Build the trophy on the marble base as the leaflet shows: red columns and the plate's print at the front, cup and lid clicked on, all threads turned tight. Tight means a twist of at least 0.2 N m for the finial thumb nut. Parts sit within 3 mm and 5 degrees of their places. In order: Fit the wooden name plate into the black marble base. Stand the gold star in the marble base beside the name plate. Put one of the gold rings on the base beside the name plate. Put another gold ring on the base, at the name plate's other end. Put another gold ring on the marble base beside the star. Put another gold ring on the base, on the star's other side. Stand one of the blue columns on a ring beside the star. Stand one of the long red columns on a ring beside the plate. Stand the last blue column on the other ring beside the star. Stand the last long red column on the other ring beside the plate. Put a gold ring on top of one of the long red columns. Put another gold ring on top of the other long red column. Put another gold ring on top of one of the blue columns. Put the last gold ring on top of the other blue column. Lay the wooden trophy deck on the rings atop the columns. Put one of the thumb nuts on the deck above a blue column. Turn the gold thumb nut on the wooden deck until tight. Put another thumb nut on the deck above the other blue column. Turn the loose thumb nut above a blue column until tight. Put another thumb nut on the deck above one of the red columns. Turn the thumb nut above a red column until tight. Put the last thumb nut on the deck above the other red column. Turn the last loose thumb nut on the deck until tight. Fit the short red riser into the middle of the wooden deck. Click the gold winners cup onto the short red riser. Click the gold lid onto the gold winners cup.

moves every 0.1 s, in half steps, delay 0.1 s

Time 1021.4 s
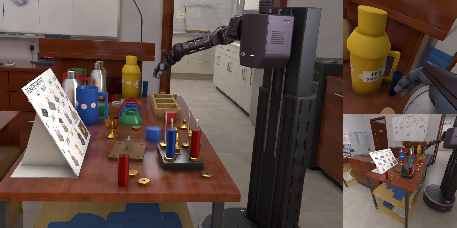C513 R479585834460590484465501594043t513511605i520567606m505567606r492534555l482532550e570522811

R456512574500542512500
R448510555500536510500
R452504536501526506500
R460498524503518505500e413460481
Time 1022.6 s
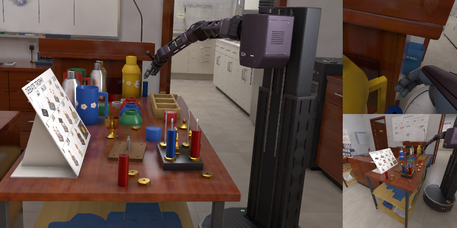C513 R463588853448585501503500600043t513511605i520567606m505567606r492534555l482532550e538516803

R504534499
R504548497
R501546496
R503532495
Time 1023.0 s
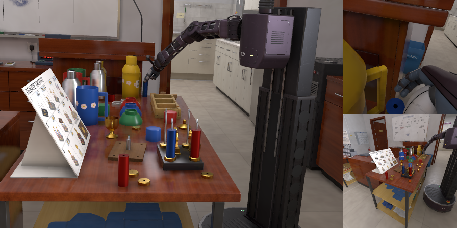C513 R463596853448585501502500600043t513511605i520567606m505567606r492534555l482532550e531518799

hold
R504502497
hold
Rt500505500i500494500m500494500
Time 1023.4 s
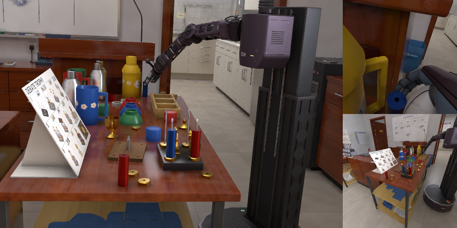C513 R463599853448585501502500600043t513511605i520567606m505567606r492534555l482532550e527521796

hold
Rt500505500i500493500m500494500
Rt500505500i500493500m500494500
Rt500504500i500493500m500494500
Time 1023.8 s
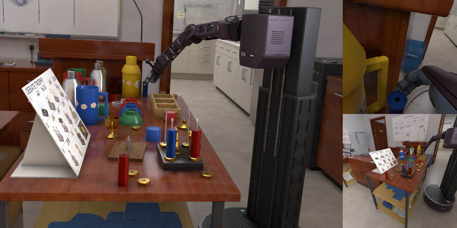C513 R463599853448585501502500600031t513516605i520560606m505560606r492534555l482532550e527521795

Rt500504500i500492500m500494500
Rt500500499i500492499m500499499
Rt500504499i499497499m500498499
Rt501510498i499497498m500496498r500500499l500501499
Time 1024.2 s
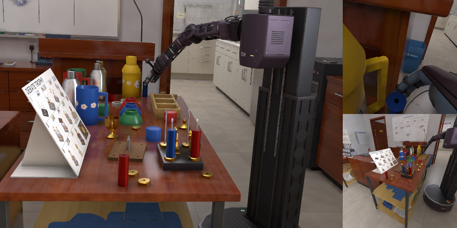C513 R463599853448585501502500600025t513517605i521553606m505556606r492534555l482532550e527521795

Rt502516497i499495498m500494498r500500497l500500498
Ri499494498l501500498
R503496495t501513497i499493498l501500498
Rm500494498r500500498l501500498
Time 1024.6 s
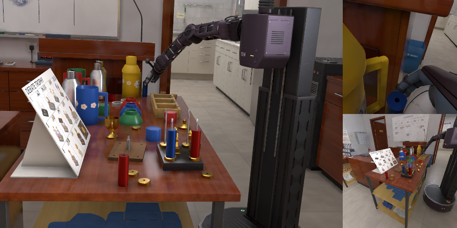C513 R463599853448585501502500600023t513519604i521554606m505556605r492534553l482533548e527521795

Rr500500498l500500498
Rr500500498l500500498
hold
Rr500500498l500501498
hold
R503496495
Rr500501498l500501499
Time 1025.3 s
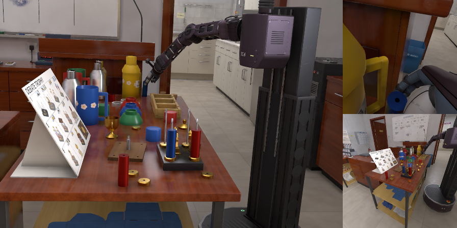C513 R463599853448585501502500600023t513519604i521554606m505556605r492534549l482533544e528521796

hold
hold
R503494495
R505488495r499501499l500501500
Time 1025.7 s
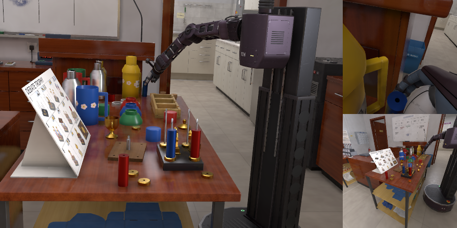C513 R463599853448585501502500600023t513519604i521554606m505556605r492535547l482534543e528520796

R507476495500498500500
R513466495500496500500
R533458493500488500500e581476547
R553452488500480500500
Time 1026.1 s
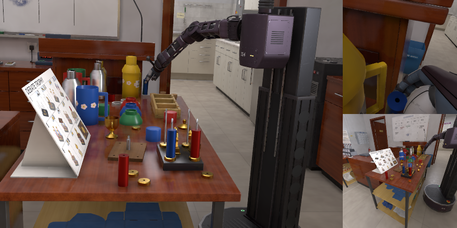C513 R465595853448585501501500600023t513519604i521554606m505556605r491536547l482535543e533517800

R562448473500474502500
R557450456500470502500
R540452433500468500500
R519458413500466500500
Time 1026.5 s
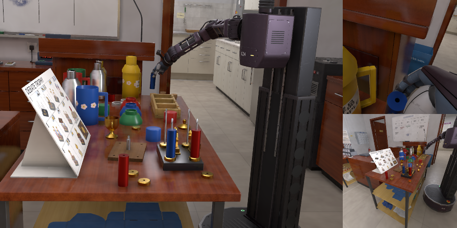C513 R476585848448585493484499599023t513519604i521554606m505556605r491536547l482535543e558513810

R506464399498468500500
R501468394498470500500e522460500
R501468390498468500500t502513497e514464499
R501470390498468498500e514478499
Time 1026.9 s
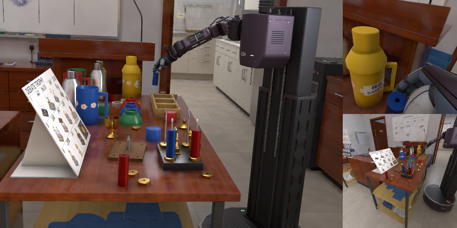C513 R479576828451585482463499593023t513519604i521554606m505556605r491536547l482535543e569508812

R499470392498470498500e512482500
R499472392500470498500
R501472390500468498500
R501470390498468500500
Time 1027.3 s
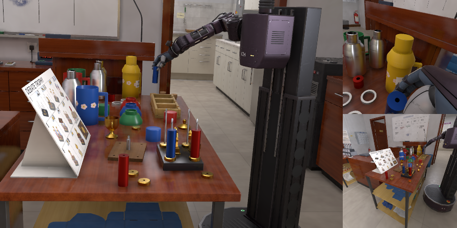C513 R479570809456585473446499584023t513519604i521554606m505556605r491536547l482535543e571504811

R501472392498468500500
R501474392498468498500
R501474390500468498500
R501474392500468500500
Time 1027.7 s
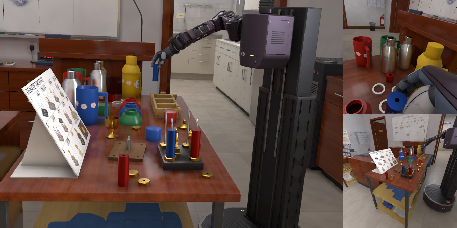C513 R480564783465586462426500568023t513519604i521554606m505555605r491536547l482535543e569501811

R501476392498468500500
R501476390498466498500
R501476392500466498500
R501478392500466498500
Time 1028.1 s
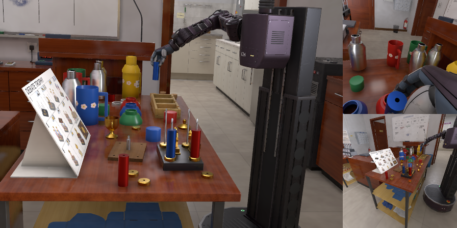C513 R481558760475586455413500548023t513519604i521554606m505555605r491536547l482535543e562501810

R502480389500466498500
R502480389500466500500
R502480389498466500500
R503482391498466498500
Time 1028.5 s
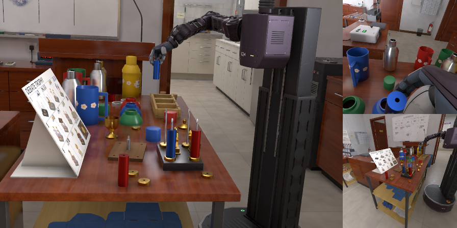C513 R482554737488586450403501525023t513519604i521554606m505555605r491536547l482535543e549505807

R505482391500466498500
R504482389500464500500
R502482389500466500500
R504482395500468500500
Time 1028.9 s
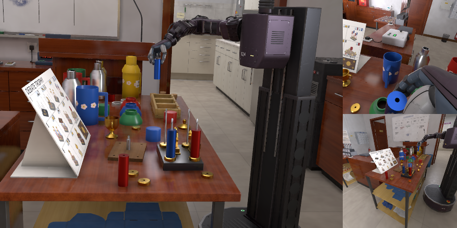C513 R483551717500586449400502504023t513519604i521554606m505555605r491536547l482535543e532511800

R503488432500480500500
R503494475500492500500
Rm499493497
R502498502498500500500
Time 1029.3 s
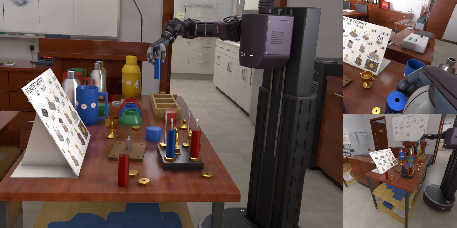C513 R484548700510586450401502485023t513519604i521554606m505555605r491536547l482535543e521516791

hold
hold
B501502500
B503508500
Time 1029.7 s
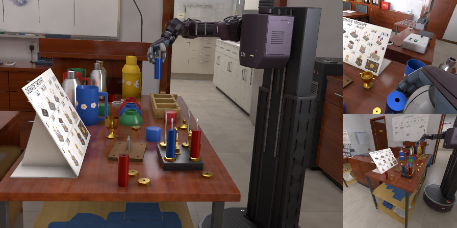C513 R484548700510586449401502485023t513519604i521554606m504555605r491536547l482535543e521516791

B506517500
B509527500
B512535499
B515542499
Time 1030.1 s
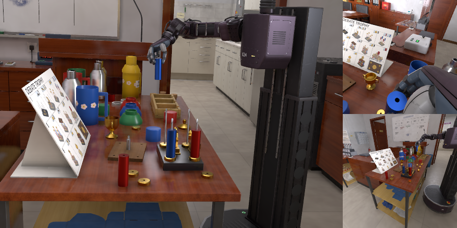C513 R485548693510585449401502485023t513519604i521554606m504555605r491536547l482535543e522516784

B518549499
Rt500512497i498493498m501494498 B519554499
B521559499
B522561500
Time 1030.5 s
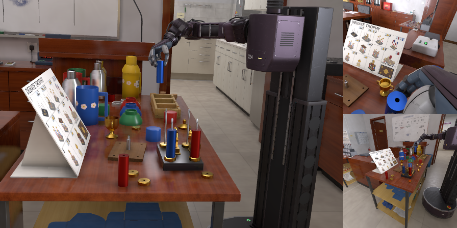C513 R488548671510586449401502485023t513519604i520554606m505555605r491536547l482535543e525516762

B522562500
B522564499
B522562499
B521560499
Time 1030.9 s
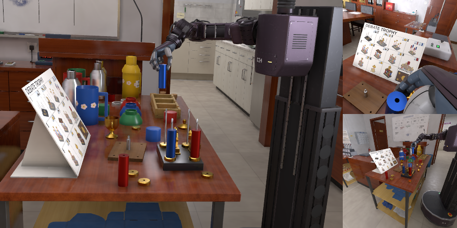C513 R491548642509586449401502485023t513518604i520554606m506555605r491536547l482535543e529516733

B520557499
B519553499
B516545500
B514539500
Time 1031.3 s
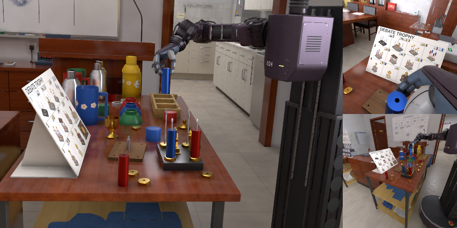C513 R494548615509586449401502486023t513518604i520554606m506555605r491536547l482535543e532516707

B511531499
B508522499
B505513500
hold
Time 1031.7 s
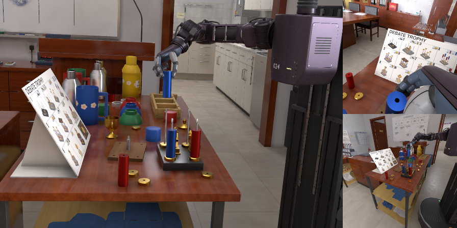C513 R496548600509586449401502486023t513518604i520554606m506555605r491536547l482535543e534516692

hold
hold
hold
hold
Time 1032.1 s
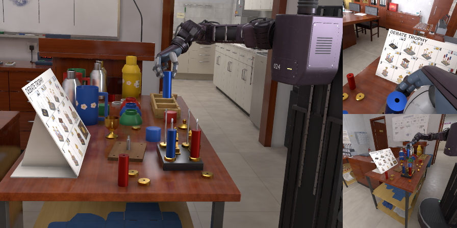C513 R496548600509586449401502486023t513518604i520554606m506555605r491536547l482535543e534516690

hold
hold
hold
R505522497503498504500
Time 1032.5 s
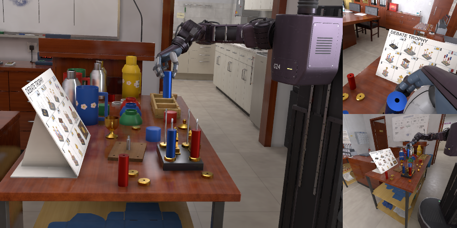C513 R496548599509586449401502486023t513518604i520554606m506555605r491536547l482535543e534516690

R507542495505498505500
R507532495
R504510497502500502500
hold
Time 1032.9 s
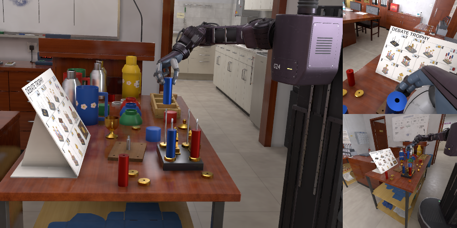C513 R497553599508587451401500485023t513518604i520554606m506555605r491536547l482535543e534517690

hold
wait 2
R500500498
R498502498t501513498i500494499
hold
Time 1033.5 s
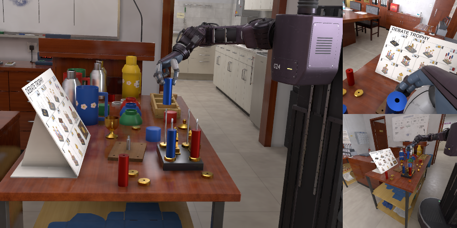C513 R497554599507587452401500485023t513518604i520554606m506555605r491536547l482535543e534518690

hold
hold
hold
R502512500498500498500
R502522500495500497500
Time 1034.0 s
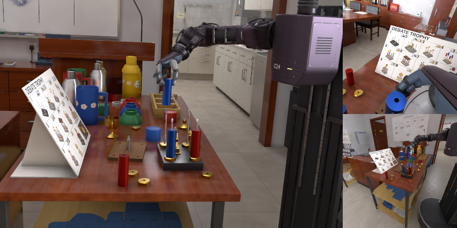C513 R497554599508587452401500485023t513519605i521554606m506555605r491536547l482535543e534518690

R502522500
R502516500
hold
hold
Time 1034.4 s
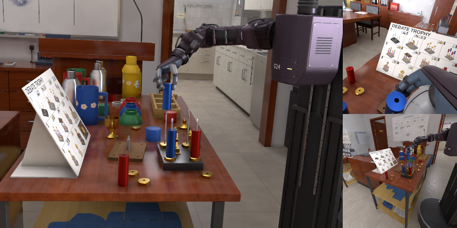C513 R497558599509586450401501485023t513519605i521554606m506555605r491536547l482535543e534519690

hold
R502504498
R502510498
R502514498
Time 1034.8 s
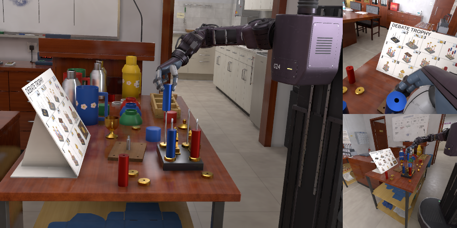C513 R497559599509586450401501485023t513519605i521554606m506555605r491536547l482535543e534519690

R502512498
R502508498
hold
R502504498
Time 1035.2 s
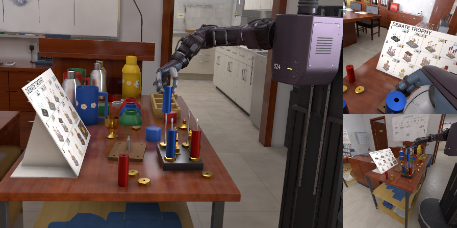C513 R497561599509586450401501485023t513519605i521554606m506555605r491536547l482535543e534520690

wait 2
R502498498
R502492498
Rt502513497i498494498m499494498
hold
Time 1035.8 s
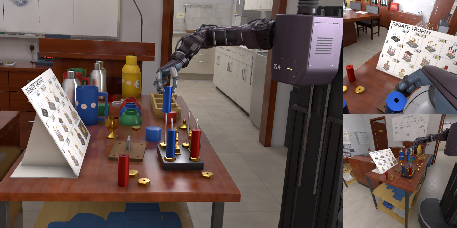C513 R497560599509586450401501485023t513519605i521554606m506555605r491536547l482535543e534519690

hold
R502498498
hold
R504498497
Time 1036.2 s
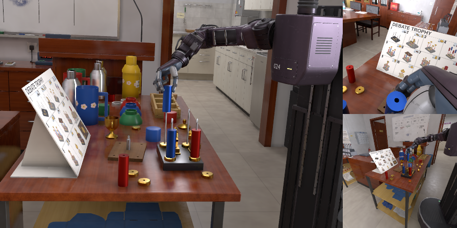C513 R497560599509586450401501485023t513519605i520554606m505555605r491536547l482535543e534519690

R504498497
hold
hold
R502506498
R502512498
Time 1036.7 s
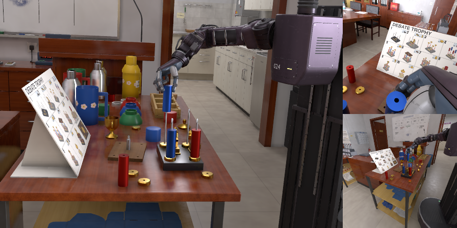C513 R497560599509586450401501485023t513519605i520554606m505555605r491536547l482535543e534519690

hold
Rt500513497
R502504500
hold
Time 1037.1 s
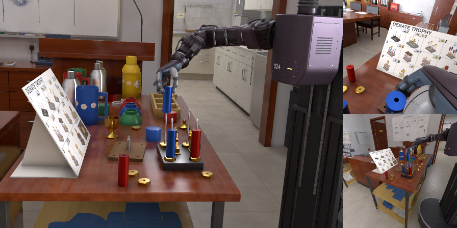C513 R497561599508586450401501485023t514519605i520554606m505555605r491536547l482535543e534520690

hold
R502498498
R502494498
R502494500
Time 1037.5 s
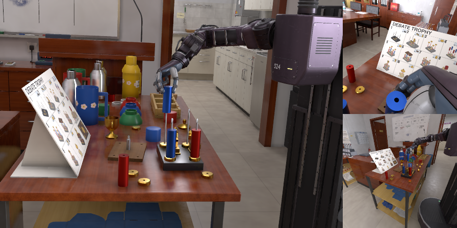C513 R497561599509586450401501485023t513519605i520554606m505555605r491536547l482535543e534520690

hold
hold
hold
R502498500
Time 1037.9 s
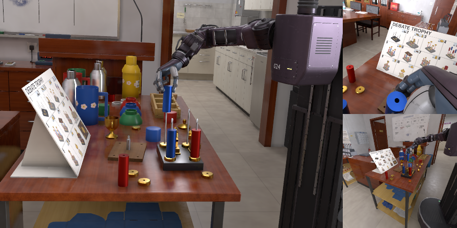C513 R497560599509586450401501485023t513519605i520554606m505555605r491536547l482535543e534519690

R502498502
hold
hold
hold
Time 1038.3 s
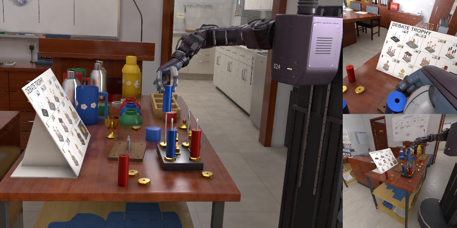C513 R497560599509586450401501485023t513519605i520554606m505555605r491536547l482535543e535519690

R502506498
R504510497
R504508497
R502506500
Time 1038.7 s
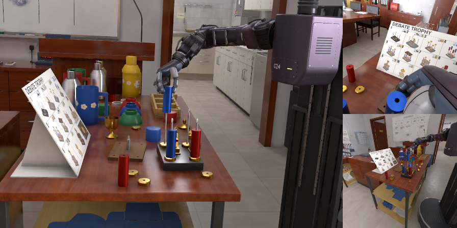C513 R497561599508586450401501485023t513519605i520554606m505555605r491536547l482535543e535519690

hold
hold
hold
R502498498
R502492498
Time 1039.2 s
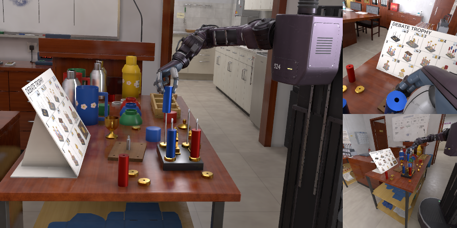C513 R497561599509586450401501485023t513519605i520554606m505555605r491536547l482535543e535520690

R502492498
R504496499t500509498i500495499m500496499
hold
hold
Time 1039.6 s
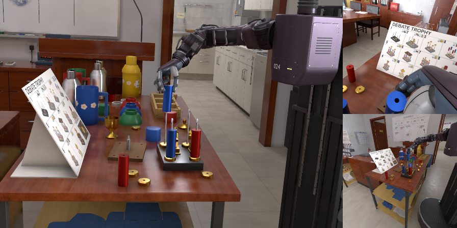C513 R498560599509586450401501485023t512519605i521554606m505555605r491536547l482535543e535519690

hold
R502500500
hold
hold
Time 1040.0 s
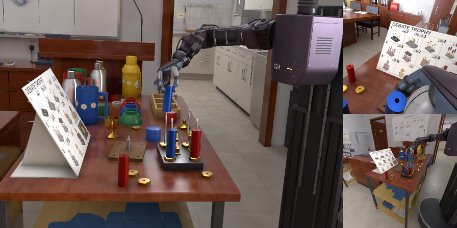C513 R498560600509586450401501485023t512519604i521554606m505556605r491536547l482535543e535519691

R502500500
hold
hold
hold
R502504498t503509498
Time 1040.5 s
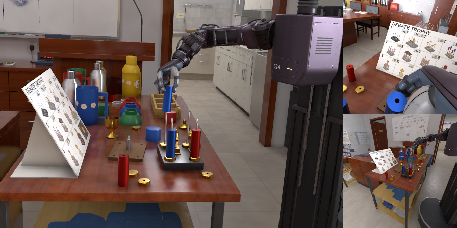C513 R498560600509586450401501485023t512519604i521554606m505556605r491536547l482535543e535519691

R502510498
hold
R502504498
hold
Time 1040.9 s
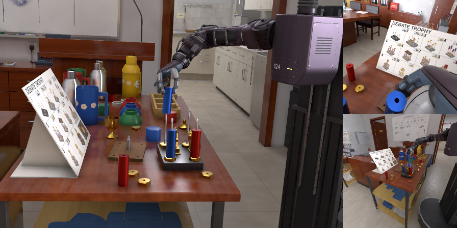C513 R498561600509586450401501485023t513519604i521554606m505556605r491536547l482535543e535520691

hold
hold
R502524500
R502548500
R502560500
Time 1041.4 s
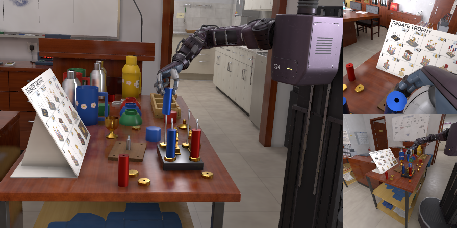C513 R498563600509586450401501485023t513519604i521554606m505556605r491536547l482535543e535520690

R504562499t501510498i498493498m500494498
R504564499t500511498i497491497
R504562499
R504558499
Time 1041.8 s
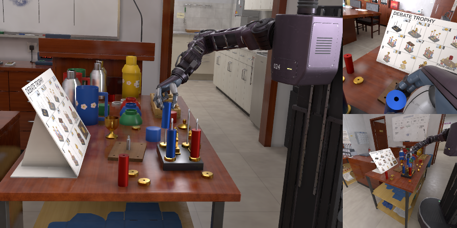C513 R497576600509586450401501485023t514520604i521555606m505555605r491536547l482535543e535525689

R504554501m500493498
R504542501e497510495
R506528501t500507498i499492498m500495498e497506495
R504516501t500502499i500497499m500498499
